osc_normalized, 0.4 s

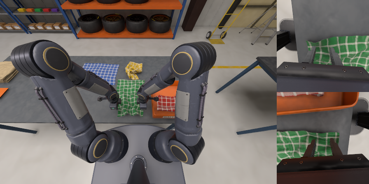R 333 -34 901, 2 0 -100, -100 0 -2, 40. L 333 167 902, 3 0 -100, 100 0 3, 40. Base. Head 0 58. Camera 42 1 1582, 53 0 -85, 0 -100 0

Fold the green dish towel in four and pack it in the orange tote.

[-0.262, 0.020, -0.081, -0.001, 0.039, -0.001, 0.26, -0.260, -0.034, -0.077, -0.001, 0.031, 0.001, 0.27, 0.000, 0.000, 0.000, 0.000, 0.000]
